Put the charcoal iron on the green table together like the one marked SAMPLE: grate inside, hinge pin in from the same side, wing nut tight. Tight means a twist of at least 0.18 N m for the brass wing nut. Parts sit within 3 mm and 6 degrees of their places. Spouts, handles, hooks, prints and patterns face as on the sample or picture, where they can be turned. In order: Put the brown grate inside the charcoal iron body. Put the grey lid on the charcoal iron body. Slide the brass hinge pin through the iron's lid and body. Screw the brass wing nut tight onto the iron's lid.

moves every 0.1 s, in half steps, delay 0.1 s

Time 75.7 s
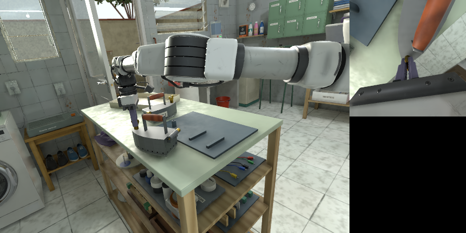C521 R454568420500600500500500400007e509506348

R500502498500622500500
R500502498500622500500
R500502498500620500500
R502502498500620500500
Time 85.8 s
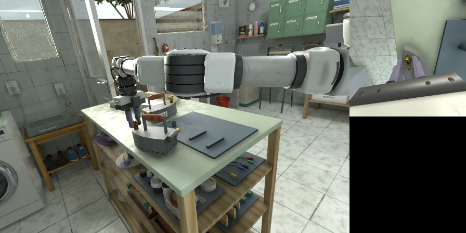C521 R453568419500600499563501578032e508512347

hold
hold
R500500500500478500500
R500500500500442500500
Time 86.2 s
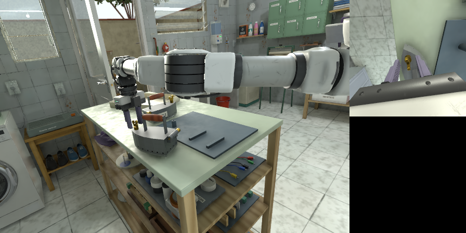C521 R454568419500600499561501579042e508512348

R500500500500410502500
R500500500500392502500
R500500500500384500500
R500500500500380500500
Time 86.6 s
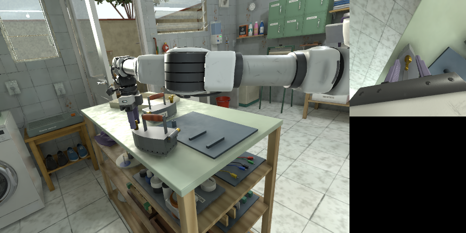C521 R454568419500600499498501600042e508512347

R500500500500380502500
R500500500500380502500
R500500500500380502500
R500500500500380500500
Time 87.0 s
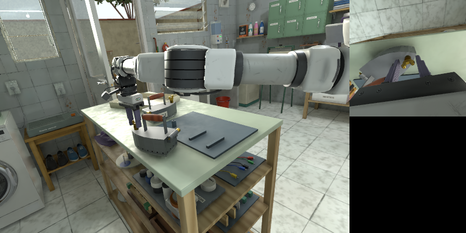C521 R454568419500600499421500561042e508510347

R500500500500380500500
R500500500500380502500
R500500500500380502500
R500500500500380500500
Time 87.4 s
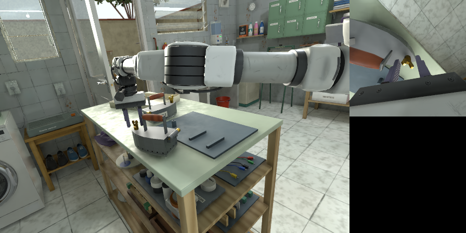C521 R454568419499600499403499477042e508509348

R500500500500380500500
R500500500500380502500
R500500498500380502500
R500500500500380500500
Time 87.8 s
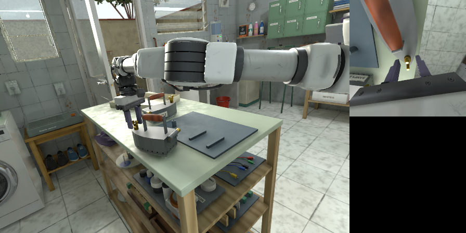C521 R454568419499600500457499410042e508508348

R500500500500380500500
R500500500500380502500
R500500500500380502500
R500500500500380500500
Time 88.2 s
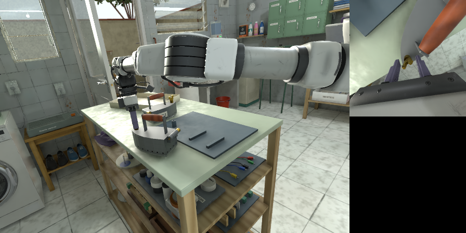C521 R454568419499600500543500410042e509506348

R500500500500380500500
R500500500500380500500
R500500500500386500500e500498502
R500500500500396500500
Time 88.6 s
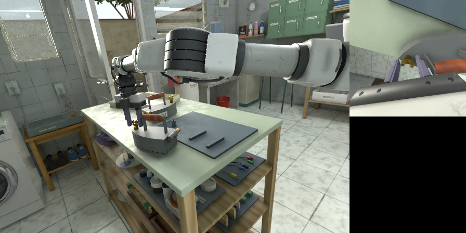C521 R454568419500600500597500476042e509504348

R500500500500424500500
R500498500498464500500
hold
R500500500500500500500
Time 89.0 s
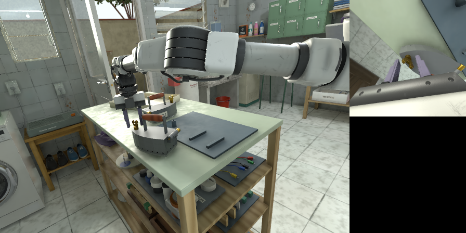C521 R454568419500600499598500520042e509503349

R500502500
hold
R500500500500500500460
hold
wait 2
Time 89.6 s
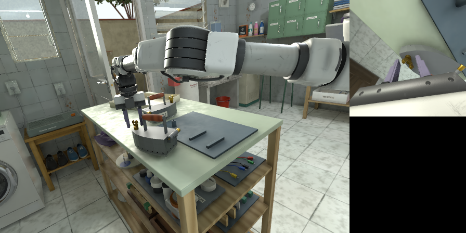C521 R454568419500600499598500520042e509503349

hold
R500500500
hold
hold
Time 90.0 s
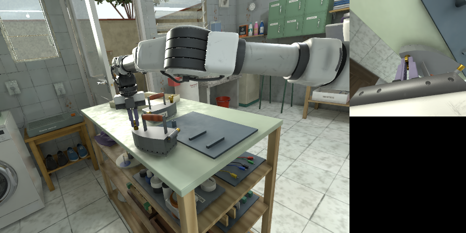C521 R454568419500600499598500520007e509503349

R500500500500518500500
R500500500500548500500
R500500500500580500500
R500500500500604500500
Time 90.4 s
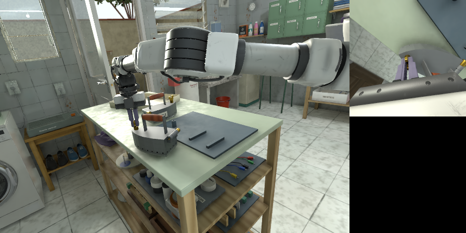C521 R454568419500600499600500504007e509504348

R500500500500616500500
R500500500500620500500
R502500500500620500500
R502500500500622498500
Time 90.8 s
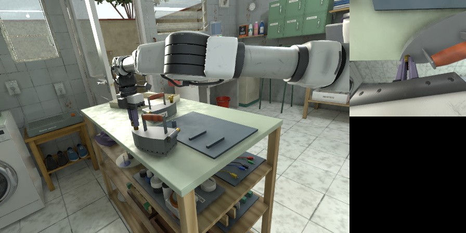C521 R453568419499600500571500430007e509505348

R502500500500622498500
R502500500500622498500
R502500500500620498500
R504500499500620498500
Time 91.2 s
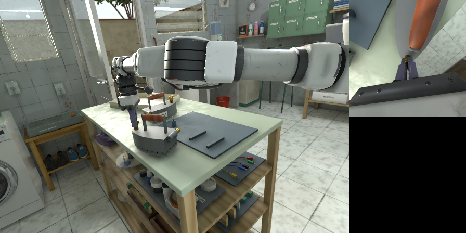C521 R453568420499600500489500401007e508507347

R504500497500622498500
R502500498500622498500
R502500498498620498500
R502500498498620498500
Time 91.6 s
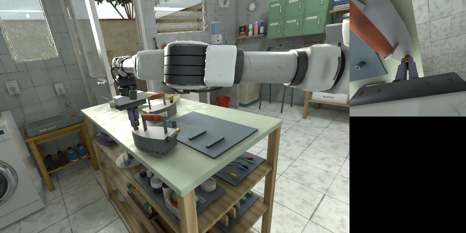C521 R453568420499600501416500447007e508509347

R502500498498622498500
R501500496498622498500
R501500496498620498500
R499500496498620500500
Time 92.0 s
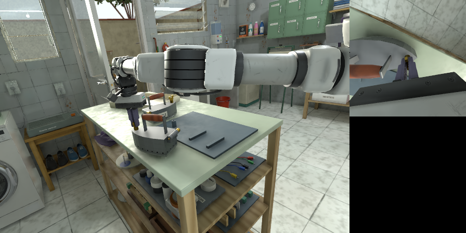C521 R454568420500600501405500533007e508511347

R499500496498622500500
R500500498498622500500
R500500498498612500500
R498500498498594500500
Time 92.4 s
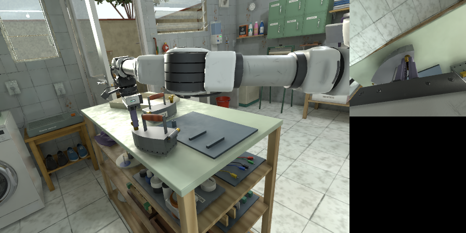C521 R454568419500600501467500594007e508512347

R498500498498566500500
R498500498498530500500
hold
hold
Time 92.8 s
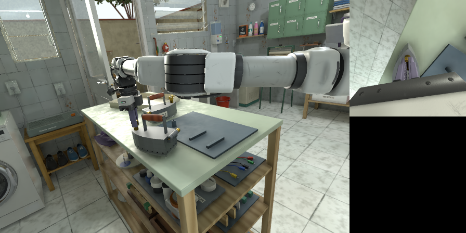C521 R454568419500600500515500599007e508512347

R498500498498528500508
R498500498498558500500
R498500498500570500500
R498500500500564500500
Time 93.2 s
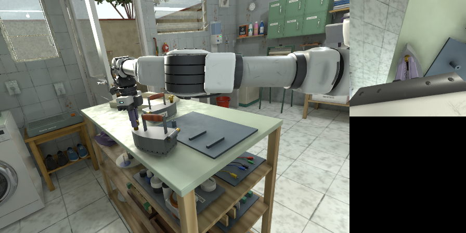C521 R454568419500600500536500593007e508512347

R498500500500540500500
hold
R498500500500502502500
hold
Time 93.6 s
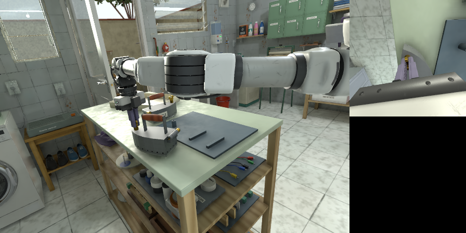C521 R454568419500600500563500578007e508513347

hold
hold
R498500500500518500500
R498500500500534500500
R498500500500526500500
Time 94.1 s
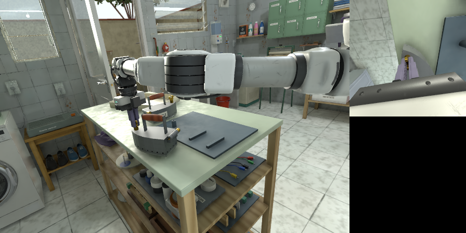C521 R454568419500600500570500572007e508513347

hold
hold
R498500500500500500534
hold
hold
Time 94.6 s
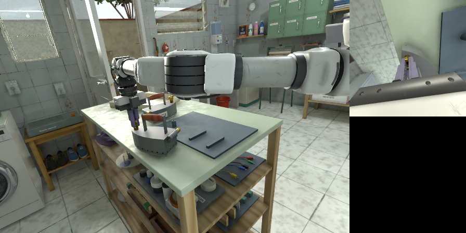C521 R454568419500600500575500566008e508513347

hold
hold
hold
R500500500500494500500
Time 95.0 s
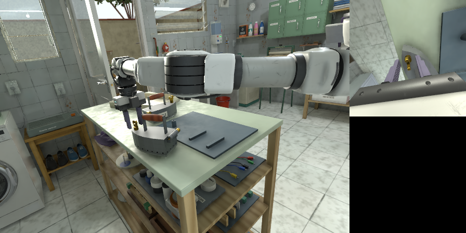C521 R453568419500600500575500566041e508513347

R500500500500460502500
R500500500500420502500
R502500500500394500500
R502500500500384500500
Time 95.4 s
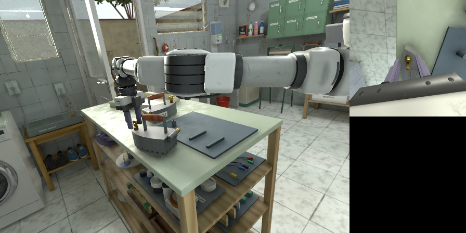C521 R453568419499600500543500590041e508512347

R500500500500382500500
R500500500500380500500
R500500502500380500500
R500500502500380500500
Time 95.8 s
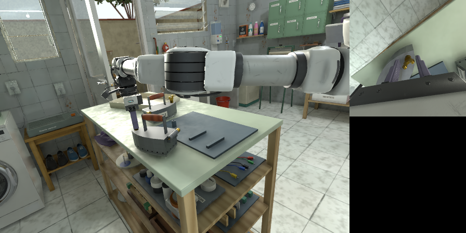C521 R454569419500600500458500591041e508511347

R500500500500380500500
R500500498500380502500
R500500498500380502500
R500500500500382500500
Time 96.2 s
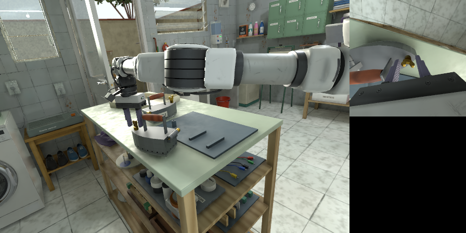C521 R454568419499600500403500525041e508510347

R500500502500388500500
R500500502500402500500
R502500500500440500500
R500500498500478500500
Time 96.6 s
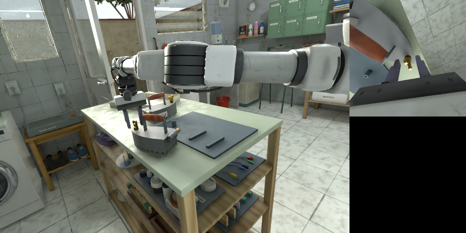C521 R454569419500600500413500451041e508509347

hold
R500500500
R500500502500500500460
hold
R500500500
hold
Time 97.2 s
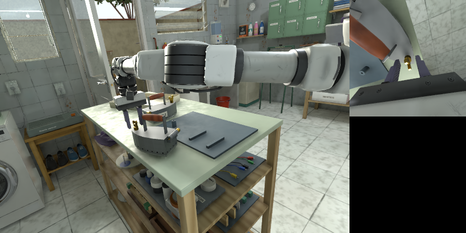C521 R454569419500600500415500447041e508509347

hold
hold
hold
hold
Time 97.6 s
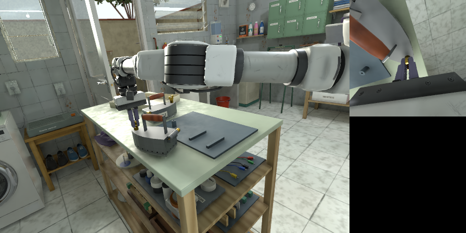C521 R454569419500600500415500448007e508509347

R500500500500502500500
R500500500500514500500
R500500500500524500500
R500500498500520500500
hold
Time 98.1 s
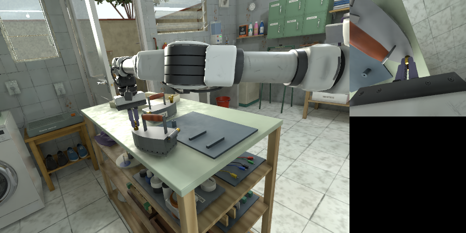C521 R454569419500600500411500455007e508509347

hold
R500500500500534500508
R500500500500562500500
R500500500500548500500
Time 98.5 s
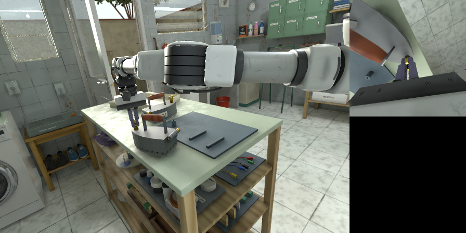C521 R454569419500600500406500466007e508509347

R500500498500520500500
hold
hold
hold
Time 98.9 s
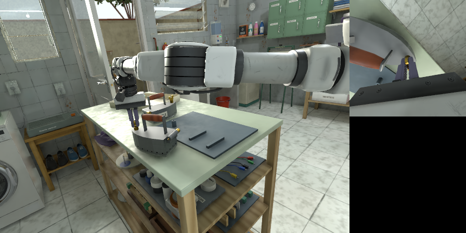C521 R454569419500600500401500486007e508510347

hold
R500500498500534500500
R500500498500562500500
R500500498500550500508
hold
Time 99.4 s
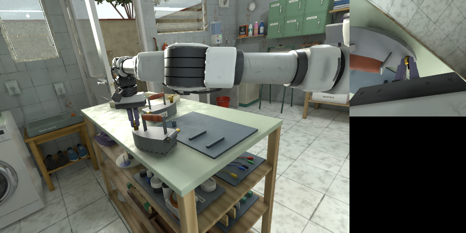C521 R454569419499600500400499507009e508510347

hold
R498500500500502498508
hold
hold
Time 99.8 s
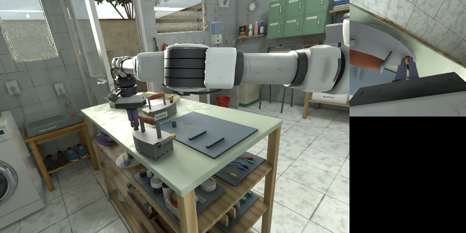C521 R454569419500600500401500517007e508510347

hold
hold
hold
R500498502500500500533
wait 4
R500500500
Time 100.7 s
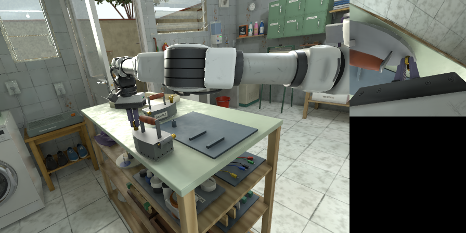C521 R454568419500600500401500517017e508510347

hold
hold
R500494500
R500482500
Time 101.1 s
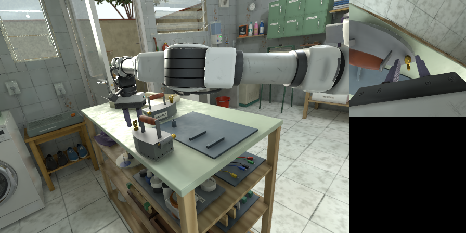C521 R454568419500600500401500517040e508510347

R500466500
R500452500
R498440500
R500432500
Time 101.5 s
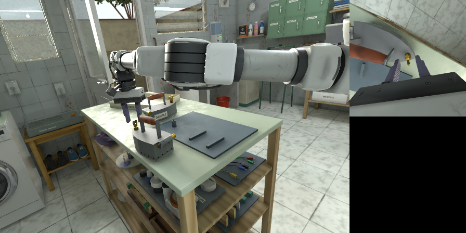C521 R454562419500600500401500517040e508507348

R504424499
R513416493
R525416484
R538428478
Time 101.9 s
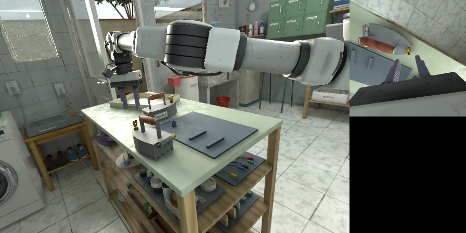C521 R455546419500600500401500517040e510499348

R540450477
R531472481
R518488488
R507496496
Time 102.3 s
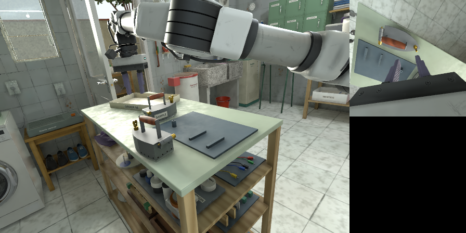C521 R462534414500600500401500517040e512492341

hold
R500500500
hold
hold
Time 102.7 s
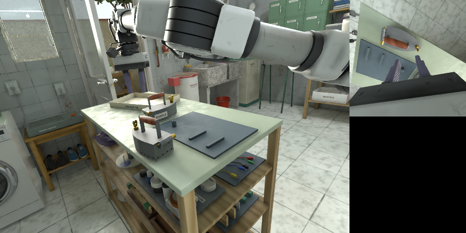C521 R463533414500600500401500517040e512492340

hold
hold
hold
hold
